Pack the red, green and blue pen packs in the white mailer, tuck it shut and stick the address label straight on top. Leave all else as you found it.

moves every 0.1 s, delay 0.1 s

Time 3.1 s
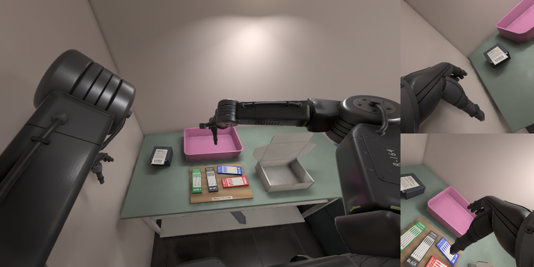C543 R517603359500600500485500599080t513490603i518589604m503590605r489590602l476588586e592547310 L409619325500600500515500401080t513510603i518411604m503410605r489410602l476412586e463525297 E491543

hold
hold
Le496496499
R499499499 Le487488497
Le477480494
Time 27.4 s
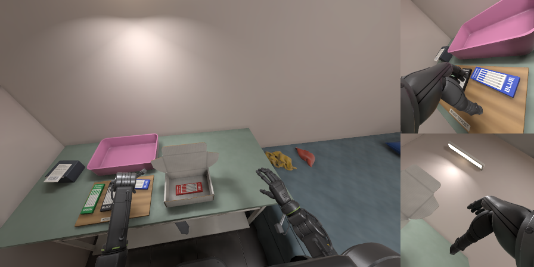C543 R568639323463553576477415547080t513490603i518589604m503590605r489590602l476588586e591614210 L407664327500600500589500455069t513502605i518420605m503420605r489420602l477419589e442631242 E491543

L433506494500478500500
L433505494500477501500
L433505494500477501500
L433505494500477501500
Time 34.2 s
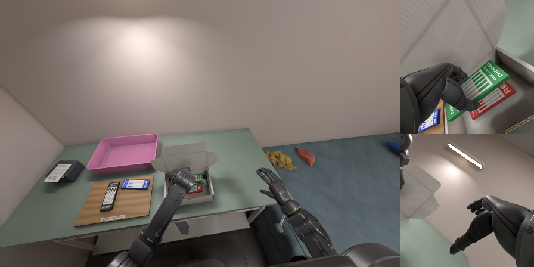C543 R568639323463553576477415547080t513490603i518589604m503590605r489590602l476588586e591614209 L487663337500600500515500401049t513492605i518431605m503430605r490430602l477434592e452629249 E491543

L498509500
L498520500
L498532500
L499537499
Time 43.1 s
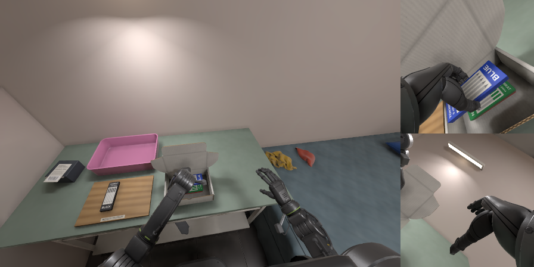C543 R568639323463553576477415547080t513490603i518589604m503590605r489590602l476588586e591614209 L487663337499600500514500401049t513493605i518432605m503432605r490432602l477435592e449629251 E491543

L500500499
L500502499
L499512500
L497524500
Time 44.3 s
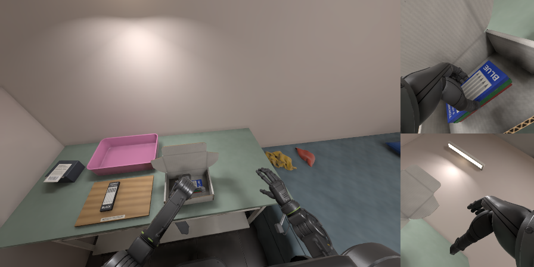C543 R568639323463553576477415547080t513490603i518589604m503590605r489590602l476588586e591614209 L487679338500600500513500401049t513493605i518432605m503432605r490432602l477435592e450629250 E491543

Lt500489500i500506500m500503500
L499498499t500496500i500502500m500501500r500501500
L499497499t500501500i500499500m500499500r500499500l500499500
L499495498t500501500i500499500r500498500l500498500
L499484497t500501500i500498500m500498500r500498500l500497500e495500500
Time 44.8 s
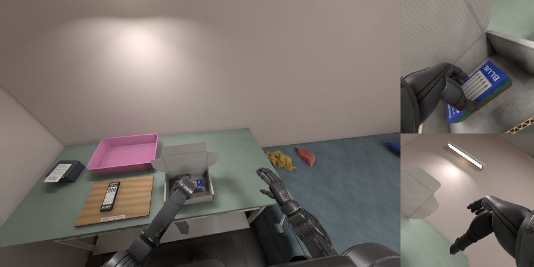C543 R568639323463553576477415547080t513490603i518589604m503590605r489590602l476588586e591614209 L486679338500600500513500401052t513495605i518431605m503431605r490431602l477434592e450629250 E491543

L499471494t500502500i500497500m500497500r500497500l500497500e493500498
L495455490502501500500t500505500i500493500m500493500r500493500l500493500e488501494
L489448485504504500500t500510500i500488500m500488500r500487500l500487497
L475452478508508500500t500513498i500488500m500485500r500487500l500485495
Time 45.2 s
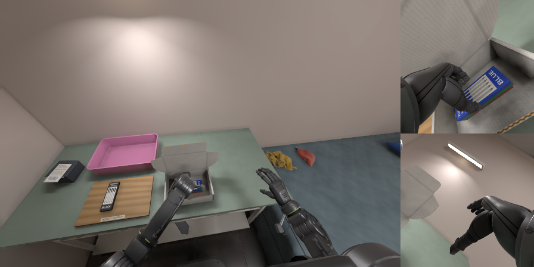C543 R568639323463553576477415547080t513490603i518589604m503590605r489590602l476588586e591614209 L486668336500600501513501401061t513499605i518425606m503425605r490425603l476428592e446630248 E491543

L462462472512512500500i500491499m500487500r500487499l500488495
L452472468515515500500i500493499
L449476468517516499500t499502500l500496498
L449479469518514499500
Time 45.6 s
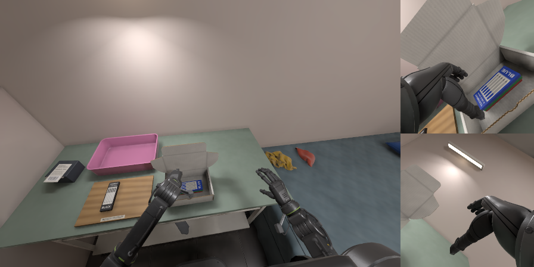C543 R568639323463553576477415547080t513490603i518589604m503590605r489590602l476588586e591614210 L473655327501599516499516401080t513510603i518412604m503411605r490411602l476413586e426629234 E491543

L450480472519512499500
L451482475520509499500
L453484479521507498500
L455487482522504497500
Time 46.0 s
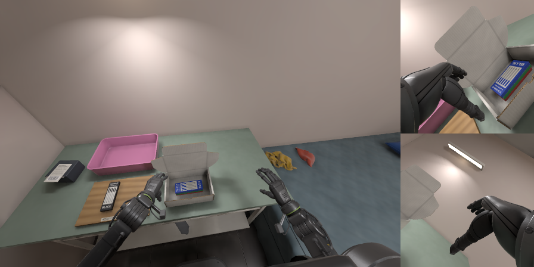C543 R568639323463553576477415547080t513490603i518589604m503590605r489590602l476588586e591614210 L456648319506592538486538409080t512511603i518411604m503410605r490410602l476412586e407618216 E491543

L457488484522503497500
L459490486522501496500
L459491488523500496500
L460493488523499496500
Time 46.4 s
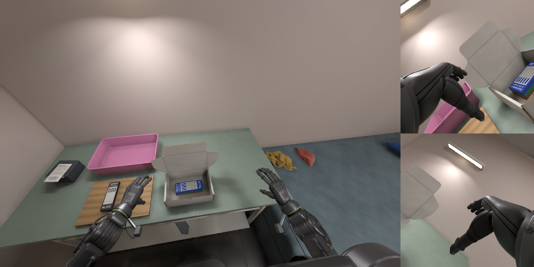C543 R568639323463553576477415547080t513490603i518589604m503590605r489590602l476588586e591614210 L442643314512579561485562423080t512510603i518411604m503410605r490410602l476412586e407613199 E491543

L460493488523498497500
L462494489521498497500
L467495491518498497500
L478497494512499498500
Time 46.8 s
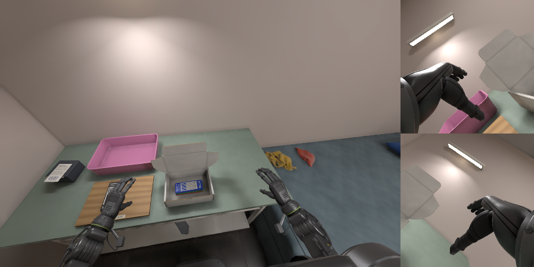C543 R568639323463553576477415547080t513490603i518589604m503590605r489590602l476588586e591614210 L428639311514559579489580441080t512510603i518411604m503410605r490410602l476412586e418616192 E491543

L489499497
hold
hold
hold
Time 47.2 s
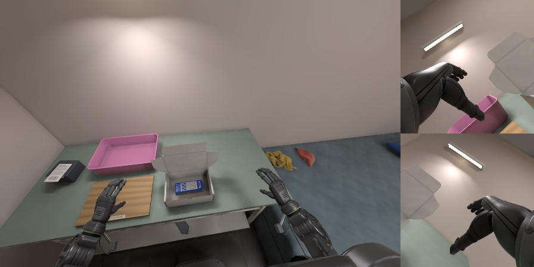C543 R568639323463553576477415547080t513490603i518589604m503590605r489590602l476588586e591614210 L424638310514553584491585448080t512510603i518411604m503410605r490410602l476412586e420616191 E491543

hold
hold
L500501500
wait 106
Re510495502
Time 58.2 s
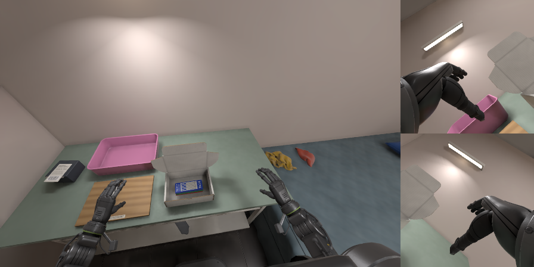C543 R568639323463553576477415547080t513490603i518589604m503590605r489590602l476588586e591614210 L424639310514553584491585448080t512510603i518411604m503410605r490410602l476412586e421616191 E491543

Re520489504
Re528484507
Re529482509
Re528481510
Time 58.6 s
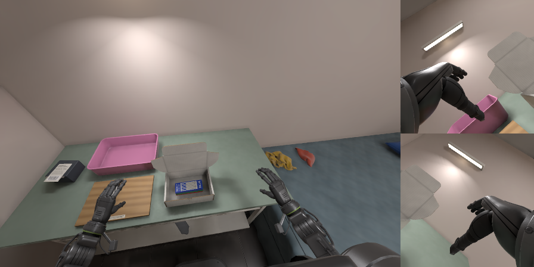C543 R568639323463553576477415547080t513490603i518589604m503590605r489590602l476588586e599609212 L424639310514553584491585448080t512510603i518411604m503410605r490410602l476412586e421616191 E491543

Re527481512
Re527481514
Re526481516
Re526480518
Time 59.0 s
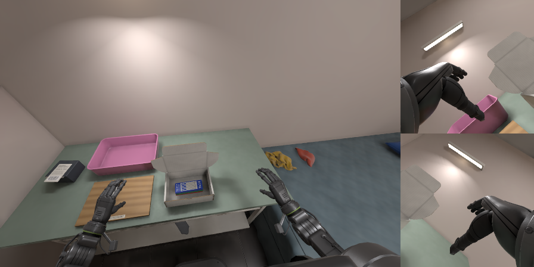C543 R568639323463553576477415547080t513490603i518589604m503590605r489590602l476588586e609602216 L424639310514553584491585448080t512510603i518411604m503410605r490410602l476412586e421616191 E491543

R500499500e526478521
Re526476525
Re526475529
Re525473533
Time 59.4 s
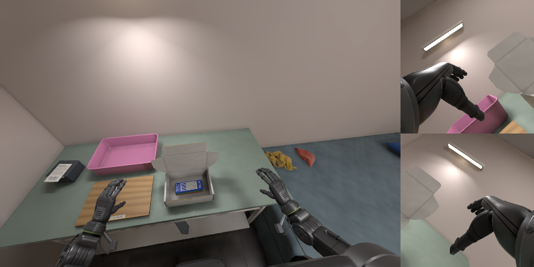C543 R568639323463553576477415547080t513490603i518589604m503590605r489590602l476588586e618594225 L424639310514553584491585448080t512510603i518411604m503410605r490410602l476412586e420616191 E491543

Re523473538
R499500500e520473542
Re517473543
Re513475543
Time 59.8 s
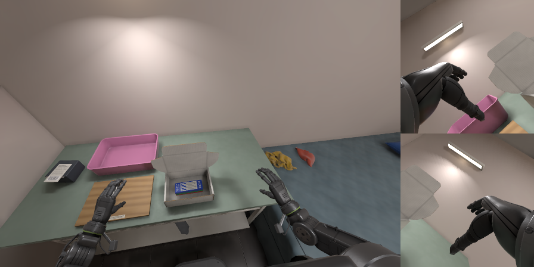C543 R568639323463553576477415547080t513490603i518589604m503590605r489590602l476588586e625585238 L424639310514553584491585448080t512510603i518411604m503410605r490410602l476412586e420616191 E491543

Re509478539
Re505482534
R497498501500500500500e502488526
R486495504501501501500e498502513
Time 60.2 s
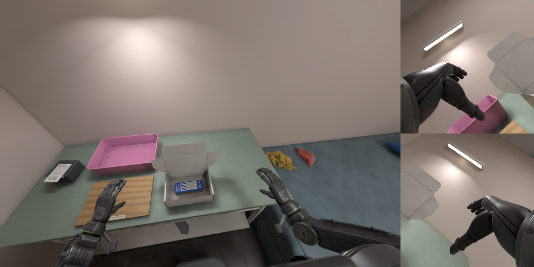C543 R568639323463553576477415547080t513490603i518589604m503590605r489590602l476588586e627578251 L424639310514553584491585448080t512510603i518411604m503410605r490410602l476412586e420616191 E491543

R471492507503503501500e494518501
R455489511505505501500
R445486514506506502500
R440484516507507502500
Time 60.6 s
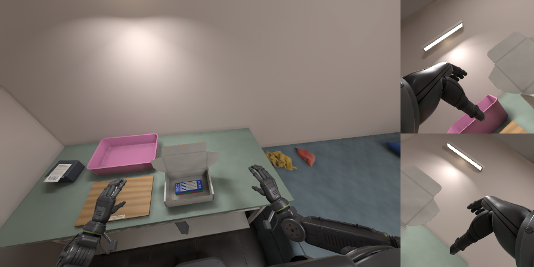C543 R555635327466548581481412544080t513490603i518589604m503590605r489590602l476588586e623588250 L424638310514553584491585448080t512510603i518411604m503410605r490410602l476412586e420616191 E491543

R438484517507507502500
R438484517507507502500
R438484517507507503500e451555504
R438483516507506503500
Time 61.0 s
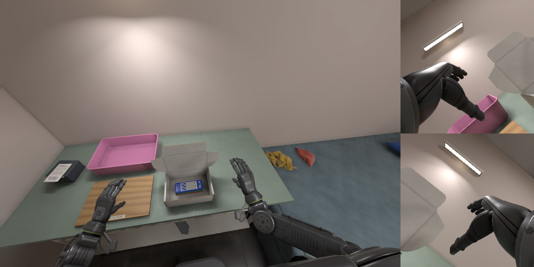C543 R534630333473541587487409538080t513490603i518589604m503590605r489590602l476588586e609609248 L424639310514553584491585448080t512510603i518411604m503410605r490410602l476412586e420616191 E491543

R438484516507506502500
R438484517507507502500
R439484517507507502500
R439485517506507502500
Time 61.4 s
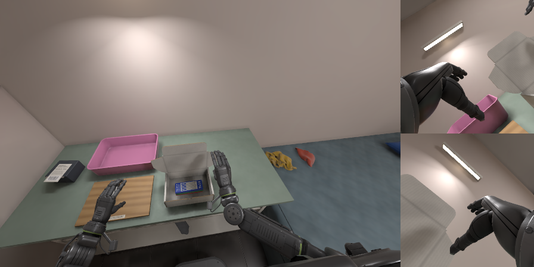C543 R512624340480532593492405531080t513490603i518589604m503590605r489590602l476588586e587625253 L424639310514553584491585448080t512510603i518411604m503410605r490410602l476412586e421616191 E491543

R442487519505506502500
R447492524504504502500e441511526
R455497529503502501500e450504529
R465501529e461499528
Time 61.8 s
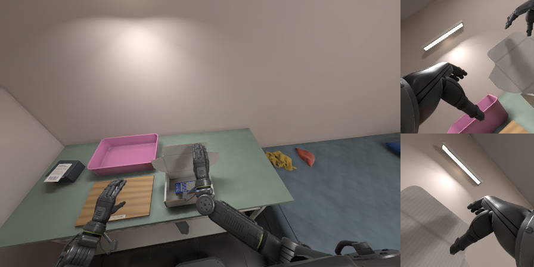C543 R493621348485526595496403526080t513490603i518589604m503590605r489590602l476588586e566630261 L424639310514553584491585448080t512510603i518411604m503410605r490410602l476412586e421616191 E491543

R476503524e471498521
R487503514e484498512
Re493499505
hold
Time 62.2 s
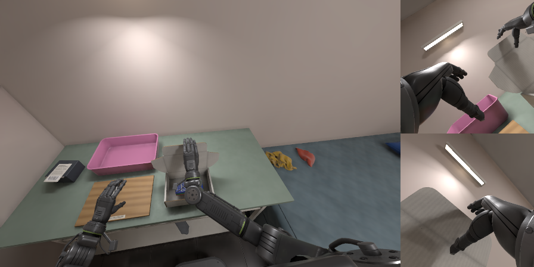C543 R487622354485526595496403525080t513490603i518589604m503590605r489590602l476588586e559629266 L424639310514553584491585448080t512510603i518411604m503410605r490410602l476412586e421616191 E491543

hold
hold
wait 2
R503500499
hold
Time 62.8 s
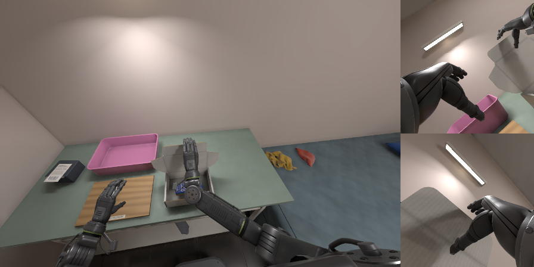C543 R487622354485526595496403526080t513490603i518589604m503590605r489590602l476588586e559629266 L424639310514553584491585448080t512510603i518411604m503410605r490410602l476412586e421616191 E491543

R503500499
hold
hold
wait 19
R501506502
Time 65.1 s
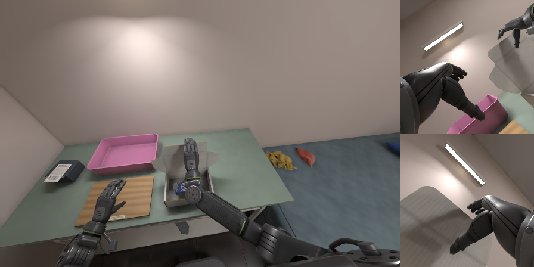C543 R487622354485526595496403526080t513490603i518589604m503590605r489590602l476588586e559629266 L424639310514553584491585448080t512510603i518411604m503410605r490410602l476412586e421616191 E491543

R501512503
R501515502
R501513497
R502509492
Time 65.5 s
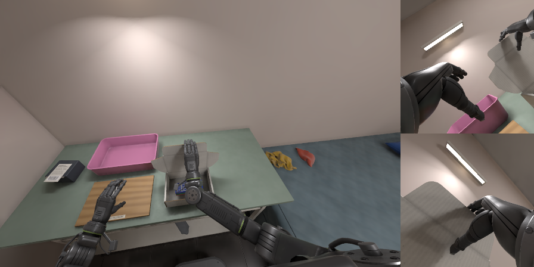C543 R487627355485526595496403526080t513490603i518589604m503590605r489590602l476588586e558629267 L424639310514553584491585448080t512510603i518411604m503410605r490410602l476412586e421616191 E491543

R503505487
R503504485500501500500
R503506484i500497501
R503508483i500495502
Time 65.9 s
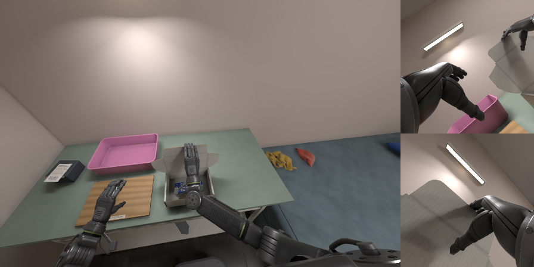C543 R488628351485526596496403525080t513490603i518593603m503590605r489591602l476588586e559630264 L424639310514553584491585448080t512510603i518411604m503410605r490410602l476412586e421616191 E491543

R504511483
R504515483499500500500i500492503
R503519483497500500500i500489504r500496501
R503523484495500500500i500486505m500497501r500494502
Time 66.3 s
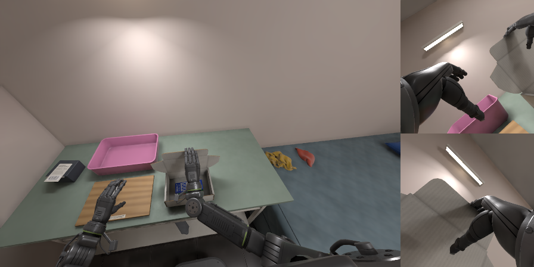C543 R489631345485525596496403525080t513490603i518599600m503594604r489597600l476588586e561631261 L424639311514553584491585448080t512510603i518411604m503410605r490410602l476412586e421617192 E491543

R503526486492500499500i499482507m500494501r500491503e505502488
R503528489486500498500i499479508m500492502r500488504
R503525492481500497500i499478508m500492502r500488504
R503519491478500497500i500483505r500493502
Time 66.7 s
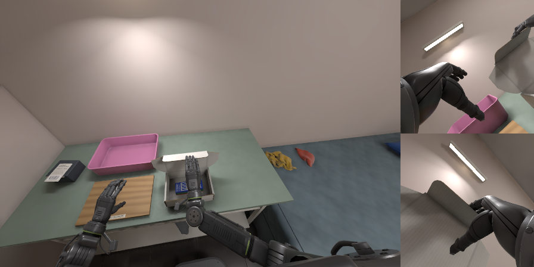C543 R489639339486538592494407537080t513489603i517587605m503588606r489587603l476588586e563631255 L424639310514553584491585448080t512510603i518411604m503410605r490410602l476412586e421616191 E491543

R503515490477500497500i500488503m500499500r500498501
R502513491479500497500i500492502m500502499r500503499
R502510493481500497500i500494501m500503499r500505499
R507503488i500496501
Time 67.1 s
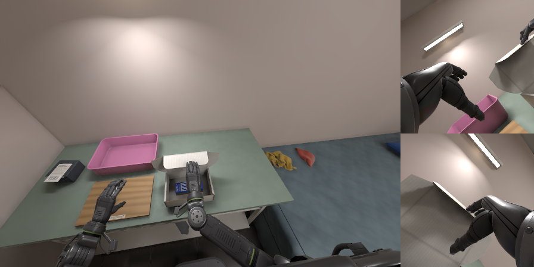C543 R490645336488560579491420559080t513490603i518581607m503588605r489588603l476588586e561632247 L424639310514553584491585448080t512510603i518411604m503410605r490410602l476412586e421616192 E491543

R515496482i500499500
R532493482500499500500i499502500
R548492488504498501500i499503499e551490490 L502499501
R561493497508497502500i499504499 L505499511501498500500
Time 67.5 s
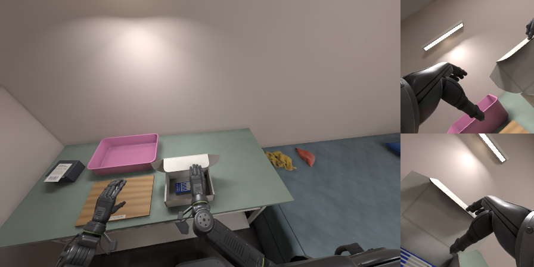C543 R499643330487563577490422562080t513489603i518584606m503589605r489589603l476588586e571631241 L424639310514553584491585448080t512510603i518411604m503410605r490410602l476412586e421617192 E491543

R566495505510496502500i499503499 L508500523502496500500
R565497517510496502500i500503499 L511500539504493500500
R559496529510496502500i500503499 L513501549505492499500
R549496543509497502500 L514501556505491499500
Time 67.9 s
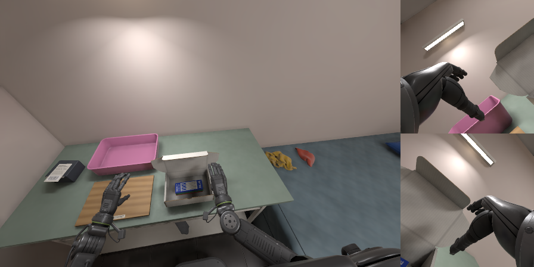C543 R520641335482553583489415552080t513489603i517586605m503589605r489589603l476588586e591623244 L426639322509549586494587451080t512510603i518411604m503410605r490410602l476412586e427624201 E491543

R539496553508497501500 L514501558505491500500
R531497558506498501500 L514500557505491500500
R525497559505498501500 L514500555505491500500
R515497555504499501500e494495541 L513500549504493500500
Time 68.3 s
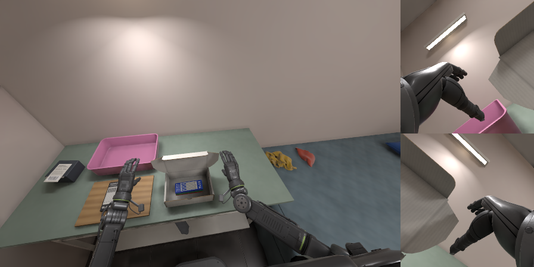C543 R532640354478545586489411544080t513489603i517589604m503589605r489590603l476588586e596619256 L431639342499544590500590456080t512510603i518411604m503410605r490410602l476412586e439631220 E491543

R504497549503499501500 L512499542
R492497540 L510499534
R486498530501500500500 L507499527
R487498517 L504499516
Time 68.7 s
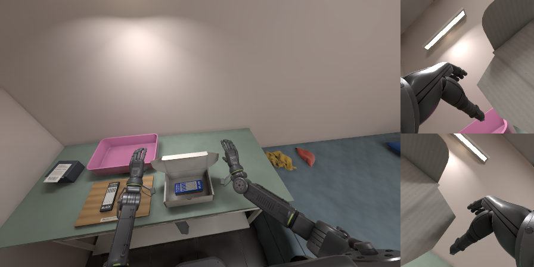C543 R532639370476542587490409541080t513489603i517589604m503589605r489590603l476588586e590619267 L435639356496542591501591458080t512510603i518411604m503410605r490410602l476412586e445632234 E491543

L502499507
R497499500
hold
hold
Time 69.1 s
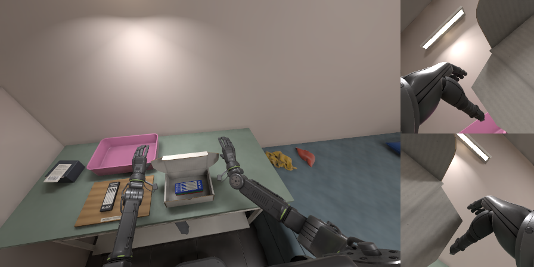C543 R530639372477542588490409541080t513489603i517589604m503589605r489590603l476588586e588620269 L435639358496542591501591458080t512510603i518411604m503410605r490410602l476412586e446632236 E491543

hold
hold
R499499499
R498499498 L499499498
hold
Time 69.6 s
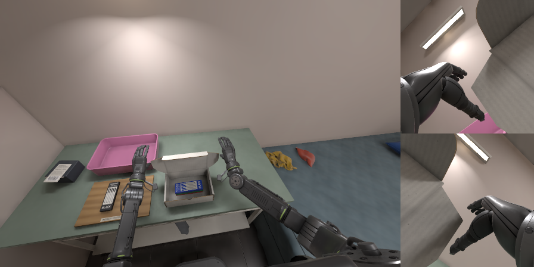C543 R530639372477542588490409541080t513489603i517589604m503589605r489590603l476588586e588620269 L435639358496542591501591458080t512510603i518411604m503410605r490410602l476412586e446632236 E491543

hold
hold
hold
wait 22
R495499498 L504499500
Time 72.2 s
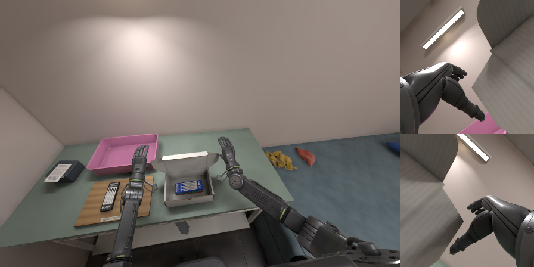C543 R530639372477542588490409541080t513489603i517589604m503589605r489590603l476588586e588620269 L435639358496542591501591458080t512510603i518411604m503410605r490410602l476412586e446632236 E491543

R491499496500501500500 L509499500
R490499494 L511499499
R493499492 L510500496
R496499490 L507500493
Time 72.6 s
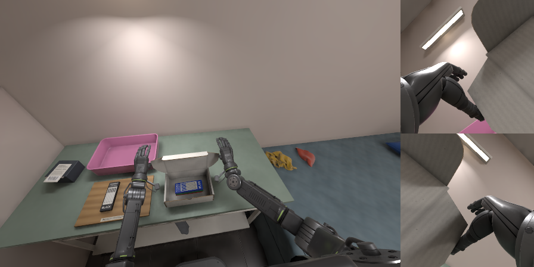C543 R527639371478542588490409541080t512489603i517589604m503589605r489590603l476588586e586621268 L438639358496542591501591458080t512510603i518411604m503410605r490410602l476412586e448632235 E491543

R497499487 L506499490t501500500
R498499485t503500500 L505499487
R497499484 L506499485t505500500
R496500483t506500501 L507500484
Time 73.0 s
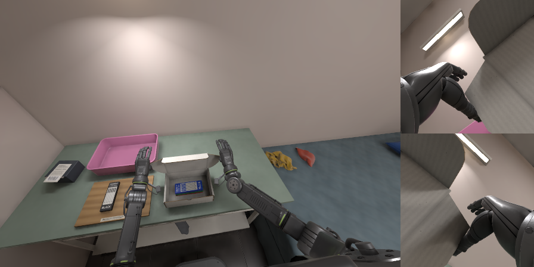C543 R527639366478542588490409541080t508490603i517589604m503589605r489590603l476588586e587622265 L440639354496542591501591458080t508510603i518411604m503410605r490410602l476412586e449632232 E491543

R494500482t507500501 L510500484t507500501
R492500481t509500501 L512500484t509501501
R489500481t512501501 L515500485t512500501
R487499482t514501501 L517500486t514499501
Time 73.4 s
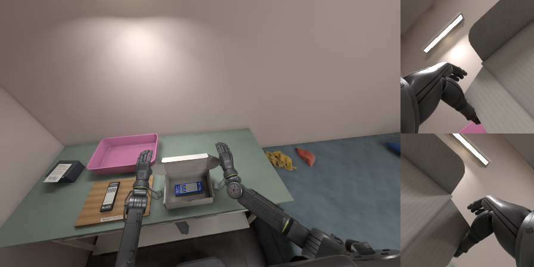C543 R525639361477542588489409541080t507489603i517589604m503589605r489590603l476588586e588622261 L443639349496542590500591458080t506512602i518411604m503410605r490410602l476412586e452632227 E491543

R487500484t513501501 L517500488t514498501e511499489
R490500490t510500500 Lt511498501e506500493
L506500497t508499501
hold
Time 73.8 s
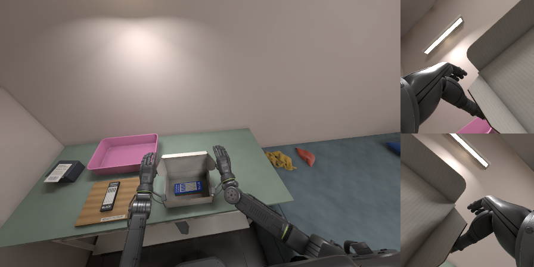C543 R522639357477543588490410541080t518490603i517589604m503589605r489590603l476588586e587624259 L447639346496542591501591458080t519510604i518411604m503410605r490410602l476412586e454632224 E491543

Rt502499500 L500500499t503500500
Rt500499500 Lt499500500
Lt498500500
R498499498500500500500t499500500e502498503 L501499499500501499500t497501500
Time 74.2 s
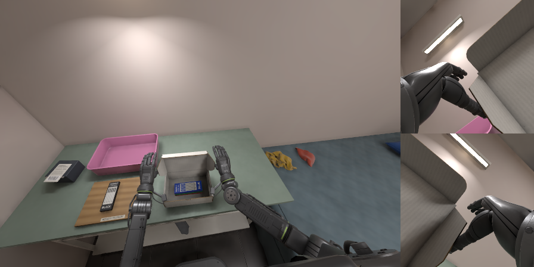C543 R522639357477543588490410541080t517489603i517589604m503589605r489590603l476588586e587624258 L448639346496542591501591458080t518510604i518411604m503410605r490410602l476412586e454632224 E491543

R492498495499497500500e503497503 L505498500500507499500t498501499
R486496492499493500500t499501500e505497503 L509496501499514500500t498501499
R482496490498487499500t500501500 L513496499497519500500t499500500
R481496489497483498500t500501500 L515496497496521501500
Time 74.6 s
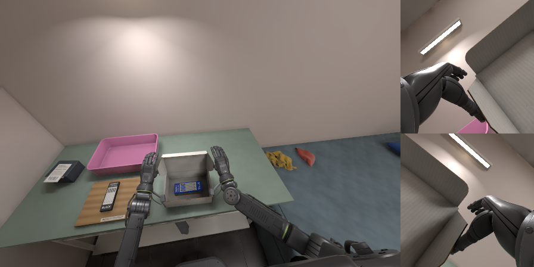C543 R518639355471544585486410542080t513490603i517589604m503589605r489590603l476588586e588623259 L451638346508544590495590457080t512512602i518411604m503410605r490410602l476412586e443632224 E491543

R483497491494482497500 L516498497494519501500t501498501
R484498495492483497500 L517498499492517502500
R486500497491483496500t502501500 L514499501490517503500
R487501498491482495500t503502500 L513501500490519504500t503498501
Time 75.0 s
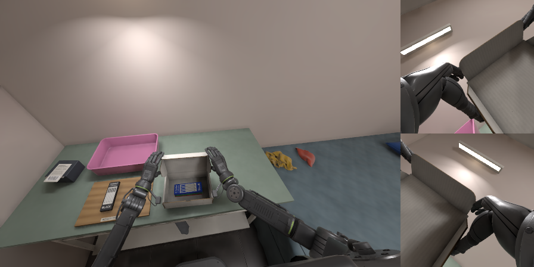C543 R512638353456552574474414545080t511489602i513589604m503589605r489590603l476588586e593619263 L456638346526551582484586451080t511512603i513411604m503410605r490410602l476412586e424628228 E491543

R488502496492480494500t504503500 L511503499491521504500i503500501
R493502497494480494500t504503501i503500500 L505504497492521503500t504497501i502500500
R498504493498481498500t505504501 L501505492497520501500t504497501i502501500
R502506488501482502500t505505502i501501500 L500507487502519498500t504498501
